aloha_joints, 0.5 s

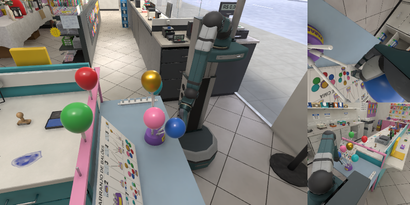R joints 45 67 97 -34 -109, 479 -477 24, 11 -92 -37, 74 32 -58, 1, tips 16 35 125, 16 59 126, 7 44 69. Torso joints 829. Base. Camera 1054 -720 673, -77 21 -60, 25 97 3
[0.792, 1.171, 1.700, -0.597, -1.897, 0.02, 0.016, 0.035, 0.125, 0.016, 0.059, 0.126, 0.007, 0.044, 0.069, 0.829, 0.000, 0.000, 0.000]

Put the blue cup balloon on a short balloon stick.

[0.799, 1.172, 1.695, -0.560, -1.919, 0.00, 0.017, 0.040, 0.124, 0.017, 0.052, 0.124, 0.007, 0.044, 0.069, 0.829, 0.000, 0.000, 0.000]
